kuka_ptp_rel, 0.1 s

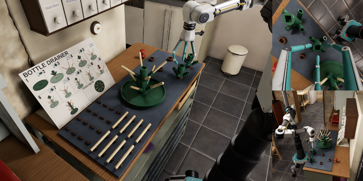R joints 106 108 -126 137 71 -80 -54, 280 -483 129, 0 0 -100, 8 100 0, 50, tips 0 -31 199, 27 16 200, -27 16 199. Torso joints 533. Camera 333 480 723, 17 -73 -66, -97 -23 0

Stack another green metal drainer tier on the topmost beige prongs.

PTP_REL {A1 -3.36, A2 -0.78, A3 1.46, A4 -0.33, A5 -0.56, A6 2.06, A7 0.56}
GRIP(51.5)
SET_torso({t1 -1.6})
